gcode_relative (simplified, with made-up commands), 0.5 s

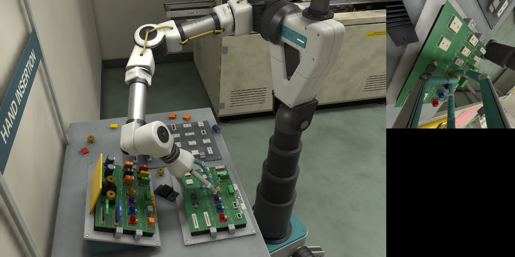R 370 80 42, -53 16 -83, -81 20 56, 21, tips 0 17 187, 12 11 201, -14 10 201. Base. Camera 758 748 892, -35 -71 -61, -89 45 -1

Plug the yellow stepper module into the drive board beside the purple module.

G91 G1 X0.6 Y0.9 Z-5.5 A0.0 B0.0 C0.0 S7.7
M100 (thumb) 0.0 1.3 -1.2
M100 (index) -0.1 -1.0 0.0
